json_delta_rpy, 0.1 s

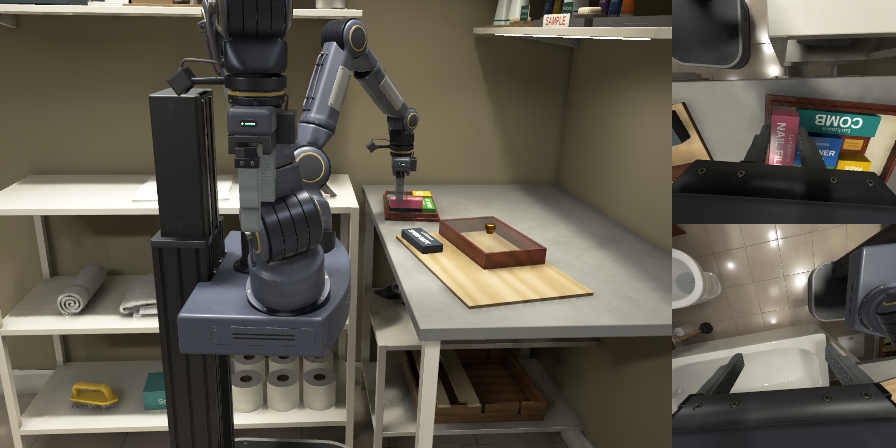R 67 -483 329, 0 0 -100, 0 100 0, 110. L 314 498 70, 0 0 -100, 2 100 0, 35. Base. Camera 177 -1148 531, -3 95 -32, 100 3 1

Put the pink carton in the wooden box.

{"left": {"position": {"x": -0.1, "y": 0.0, "z": -6.6}, "grip": 0.30}}
